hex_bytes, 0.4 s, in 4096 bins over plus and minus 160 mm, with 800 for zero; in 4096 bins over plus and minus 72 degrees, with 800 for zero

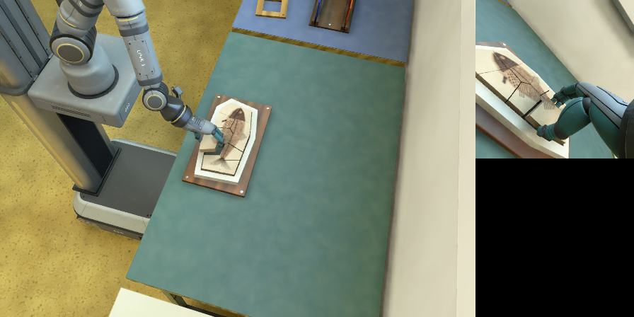R -81 959 596, 14 99 -5, 94 -14 -32, 44, tips 13 9 105, 20 67 105, 6 66 105. Base. Camera 1025, 0 87 49, 100 0 0

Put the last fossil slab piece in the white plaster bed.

7FF7FC8338047F87F8A1E800800800800800800800800800800800800
